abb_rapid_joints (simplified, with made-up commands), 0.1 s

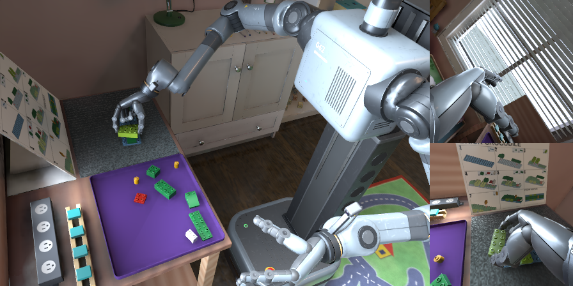R joints 22 72 -51 104 30 -34 103, 607 -299 81, 19 49 -85, 86 -51 -10, 37, tips 15 10 124, 27 83 125, 6 45 64, -13 42 57. L joints -31 32 1 130 -24 -11 149, 498 320 296, 78 -62 3, -62 -78 8, 96, tips 17 13 122, 29 -106 123, 6 -107 125, -18 -107 121. Torso joints 646. Base. Camera 732 543 849, -34 -63 -70, -92 38 10
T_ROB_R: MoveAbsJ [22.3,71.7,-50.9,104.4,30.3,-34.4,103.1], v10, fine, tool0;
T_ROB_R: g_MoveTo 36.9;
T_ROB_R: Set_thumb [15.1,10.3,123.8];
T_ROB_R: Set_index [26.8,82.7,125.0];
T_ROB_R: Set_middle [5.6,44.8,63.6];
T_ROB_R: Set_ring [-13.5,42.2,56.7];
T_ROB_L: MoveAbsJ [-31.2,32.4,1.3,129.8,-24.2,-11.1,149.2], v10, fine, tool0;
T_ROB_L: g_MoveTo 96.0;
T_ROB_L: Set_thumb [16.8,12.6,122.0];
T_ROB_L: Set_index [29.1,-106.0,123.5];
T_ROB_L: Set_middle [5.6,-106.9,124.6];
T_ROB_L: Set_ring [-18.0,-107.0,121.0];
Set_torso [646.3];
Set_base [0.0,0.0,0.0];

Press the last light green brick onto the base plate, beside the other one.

T_ROB_R: MoveAbsJ [26.6,79.6,-57.6,101.0,46.5,-21.6,87.9], v400, fine, tool0;
T_ROB_R: g_MoveTo 21.8;
T_ROB_R: Set_thumb [22.0,42.3,117.7];
T_ROB_R: Set_index [23.8,50.7,118.0];
T_ROB_R: Set_middle [5.6,44.9,63.6];
T_ROB_R: Set_ring [-13.5,43.1,56.7];
T_ROB_L: MoveAbsJ [-31.2,32.6,1.3,129.9,-24.1,-11.3,149.3], v10, fine, tool0;
Set_torso [645.5];
